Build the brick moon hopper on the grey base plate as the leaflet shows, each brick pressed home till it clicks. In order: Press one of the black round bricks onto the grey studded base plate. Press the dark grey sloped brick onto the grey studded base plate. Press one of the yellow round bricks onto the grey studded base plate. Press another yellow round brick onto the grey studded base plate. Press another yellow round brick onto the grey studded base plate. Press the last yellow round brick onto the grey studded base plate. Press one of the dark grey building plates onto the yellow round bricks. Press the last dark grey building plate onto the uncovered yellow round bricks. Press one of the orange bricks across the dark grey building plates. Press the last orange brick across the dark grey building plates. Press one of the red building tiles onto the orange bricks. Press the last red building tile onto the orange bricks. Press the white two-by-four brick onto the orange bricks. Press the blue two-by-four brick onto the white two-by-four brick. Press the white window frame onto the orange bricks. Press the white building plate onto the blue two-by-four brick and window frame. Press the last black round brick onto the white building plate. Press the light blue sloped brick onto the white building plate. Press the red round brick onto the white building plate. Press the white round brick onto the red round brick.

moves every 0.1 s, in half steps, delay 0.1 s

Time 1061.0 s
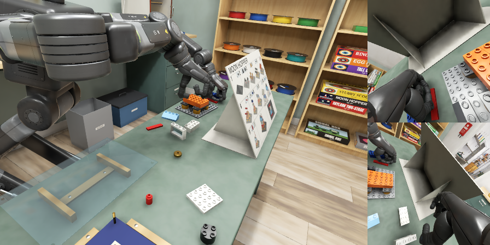C529 R515570413501600499598500518024t517519606i516574608m506543574r490540566l478539559e458520333 L549604491500600499412501547000t517461605i520450606m507456566r490458559l478459554e465526543

L505510493
L499508496
L495498497
L493484496t501496499
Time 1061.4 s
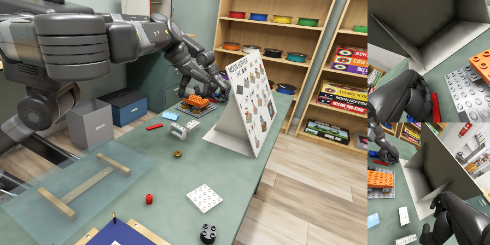C529 R515570413501600499598500518024t517519606i516574608m506543574r490540566l478539559e458520333 L552604490500600499412500547000t517461606i519450607m507456565r490458558l478459552e467528540

L495468497t501500500i500498500m500500502r500500502l501501501e500488498
L495456497t500507500i499489500m500502504r500502503l500501502e500486500
L495470497t500512501i498484500m499501507r500500505l500501504
L495488497t500512500i498486500m499500505r500501504l500501503
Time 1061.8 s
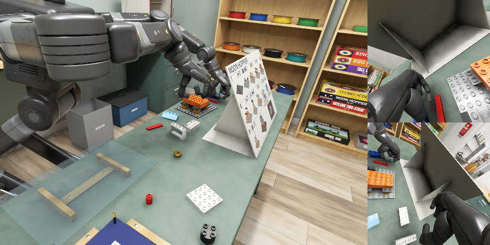C529 R515570413501600499598499518024t517519606i516574608m506543574r490540566l478539559e457520333 L552598490500600500412500547000t518464606i519444607m507457568r490459560l478460554e467524541

Lt500507500m500499505
Lm500500502r500500502l500500502
Lm500500502r500500502
L495496497
L495490497500498500500r500500502l500500501
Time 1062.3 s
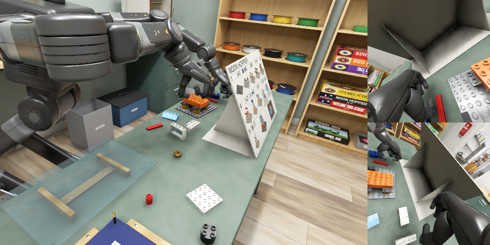C529 R515570413501600499598500518024t517519606i516574608m506543574r490540566l478539559e458520333 L552598490500600500412500547014t517473606i517433607m506457573r490459564l478460557e467523541

L495474497500494500500
L495458497500486500500l501501502
L495452497502472500500
L495462497502456500500
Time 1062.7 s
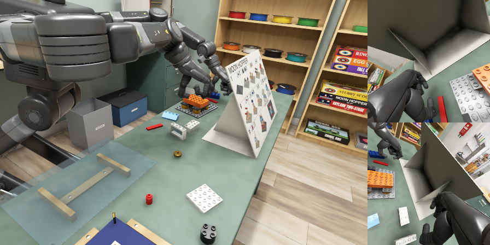C529 R515570413501600499598500518024t517519606i516574608m506543574r490540566l478539559e458520333 L552593490500600499410500543014t517473606i517432608m506457574r490459566l478460559e466520542

L495476495502444500500e510462471
L495490497500436500500e514482470
L496496497500432498500e518504471
L494502499500430500500
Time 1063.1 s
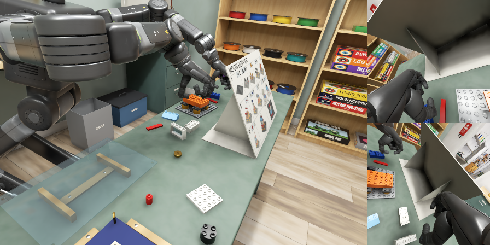C529 R515570413501600499598500518024t517519606i516574608m506543574r490540566l478539559e457520333 L551587490500600500400500509014t517473606i517432608m506457574r490459566l479461560e467512538

L494504499500432500500
L496500497500432500500
L496500497500434500500e528506442
L495500497500436500500
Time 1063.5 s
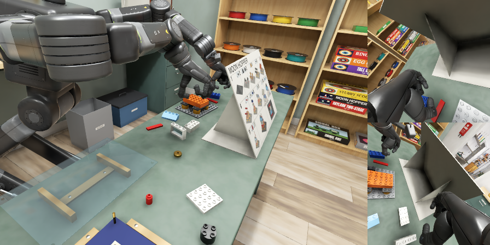C529 R515570413501600499598500518024t517519606i516574608m506543574r490540566l478539559e458520333 L551587490500600500407500463014t517473606i517432608m506457574r490459566l479461560e470512531

L495500497502446500500
L495504497502458500500
L496510497500474500500
L496516499500488500500
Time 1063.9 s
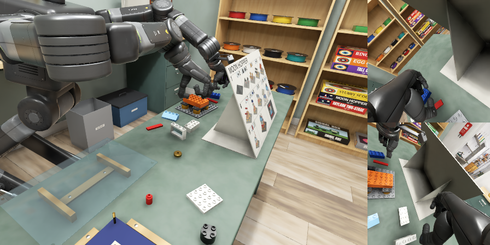C529 R515570413501600499598500518024t517519606i516574608m506543574r490540566l478539559e458520333 L551587490500600500428500431014t517473606i517432608m506457574r490459566l479461560e474513521

L496520499
L496518499
L498510498
hold
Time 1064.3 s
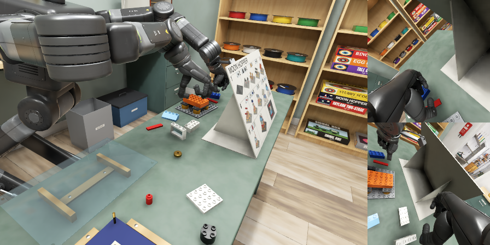C529 R515570413501600499598500518024t517519606i516574608m506543574r490540566l478539559e458520333 L550591490500600500432500427014t517473606i517432608m506457574r490459566l479461560e475515520

hold
hold
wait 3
L496494499t500495500i501505500
L496484499
